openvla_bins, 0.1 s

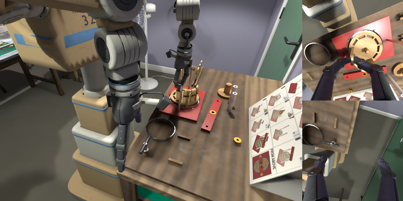R -50 95 441, 0 79 61, -19 60 -77, 126, tips 0 -75 146, 0 74 147. L 130 -67 802, -1 80 60, 66 -45 61, 2, tips 0 8 145, 0 -11 146. Base. Camera 1394, 0 -79 -61

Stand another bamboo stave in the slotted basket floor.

128 128 128 128 128 128 255 128 128 128 128 128 128 129 128 128 125 126 130 0 128 128 128 128 128 128 128 128 128
